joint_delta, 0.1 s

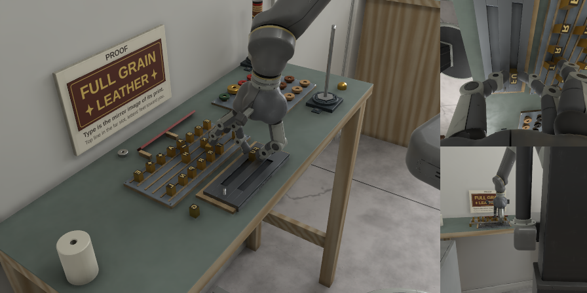R joints -35 22 6 121 -21 35 26, 436 305 42, 13 3 -99, 95 27 14, 16, tips 0 -20 175, 30 95 176, 0 19 178, -30 97 176. Torso joints 802. Base. Camera -170 885 631, 64 -51 -57, -64 -77 -3

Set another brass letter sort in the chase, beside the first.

R502490503498500513492501t500499500i500501500m500500500r500499500
